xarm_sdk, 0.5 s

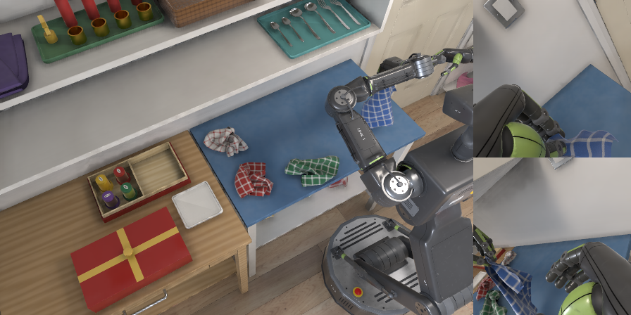R 409 -330 1062, -24 91 -34, 97 26 1, 40, tips 15 19 124, 21 74 125, 4 75 126, -12 75 122, -28 77 109. L 440 -107 1090, 10 -2 -99, -99 11 -11, 0, tips 16 -37 125, 21 -51 126, 4 -49 127, -13 -47 122, -28 -49 109. Base. Camera -269 856 2206, 50 -21 -84, -45 -89 -4
right.set_servo_cartesian([408.7, -329.8, 1062.4, 178.8, -70.1, 106.3])
right.set_gripper_position(358)
right.move_thumb(15.1, 19.2, 124.1)
right.move_index(20.7, 74.4, 125.1)
right.move_middle(3.7, 74.8, 125.6)
right.move_ring(-12.4, 75.0, 121.5)
right.move_little(-27.8, 76.9, 108.9)
left.set_servo_cartesian([440.5, -107.4, 1089.9, -173.9, -0.7, -96.4])
left.set_gripper_position(0)
left.move_thumb(15.9, -37.1, 125.3)
left.move_index(21.0, -50.8, 125.8)
left.move_middle(4.4, -49.5, 126.5)
left.move_ring(-12.5, -46.7, 121.9)
left.move_little(-27.9, -49.1, 109.3)
base.move(0.0, 0.0, 0.0)

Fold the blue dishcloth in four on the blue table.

right.set_servo_cartesian([408.6, -330.0, 1062.2, 178.7, -70.1, 106.3])
right.move_thumb(15.0, 19.3, 124.2)
right.move_middle(3.7, 74.9, 125.6)
right.move_ring(-12.9, 75.3, 121.2)
left.set_servo_cartesian([428.1, -110.3, 1159.6, -171.1, -0.6, -99.3])
left.move_thumb(16.5, -55.2, 119.2)
left.move_index(19.9, -40.5, 121.7)
left.move_middle(3.9, -43.5, 123.9)
left.move_ring(-12.5, -46.6, 121.9)
base.move(0.1, -0.2, 0.0)
